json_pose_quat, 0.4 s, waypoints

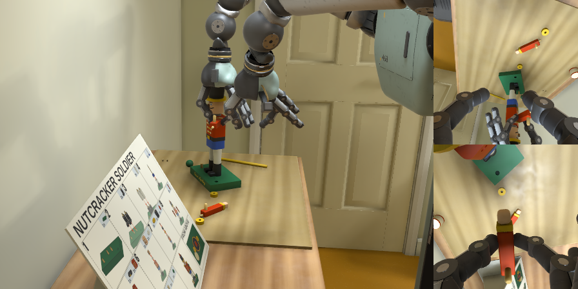R 555 -78 231, 2 9 -100, -95 31 1, 12, tips 0 -16 144, 23 84 143, 0 14 146, -23 81 144. L 497 118 279, -1 -45 -89, 100 3 -2, 37, tips 0 28 145, 23 -102 129, 0 -26 146, -23 -103 129. Base. Camera 668 1180 590, -8 -94 -32, -100 8 2
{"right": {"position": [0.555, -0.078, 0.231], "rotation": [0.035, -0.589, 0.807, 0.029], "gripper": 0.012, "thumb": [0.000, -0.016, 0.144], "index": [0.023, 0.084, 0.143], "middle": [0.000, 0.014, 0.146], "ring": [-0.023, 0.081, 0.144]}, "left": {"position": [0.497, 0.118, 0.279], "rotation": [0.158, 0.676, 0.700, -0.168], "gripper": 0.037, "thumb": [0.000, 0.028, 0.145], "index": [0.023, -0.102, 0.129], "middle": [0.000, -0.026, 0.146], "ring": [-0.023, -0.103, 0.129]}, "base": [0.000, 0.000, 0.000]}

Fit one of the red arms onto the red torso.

{"right": {"position": [0.474, -0.103, 0.220], "rotation": [0.174, -0.636, 0.734, 0.162], "gripper": 0.001, "thumb": [0.000, -0.004, 0.140], "index": [0.023, 0.080, 0.144], "middle": [0.000, -0.004, 0.138], "ring": [-0.023, 0.080, 0.144]}, "left": {"position": [0.467, 0.031, 0.246], "rotation": [0.248, 0.659, 0.652, -0.281], "index": [0.023, -0.103, 0.129], "ring": [-0.023, -0.103, 0.130]}, "base": [0.000, 0.000, 0.001]}
